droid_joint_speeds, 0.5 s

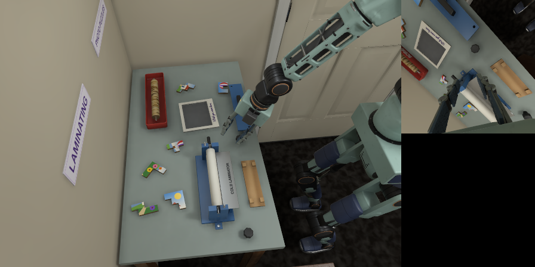R joints 5 23 1 121 -6 15 -62, 536 -42 133, 36 -4 -93, -83 44 -34, 50. Torso joints 385. Base. Camera 654 510 925, -1 -58 -82, -100 4 -2

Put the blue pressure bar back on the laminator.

[0.99, -0.02, 0.44, 0.22, 0.42, -0.27, -0.08, 0.24, 0.000, 0.000, 0.000, 0.000]
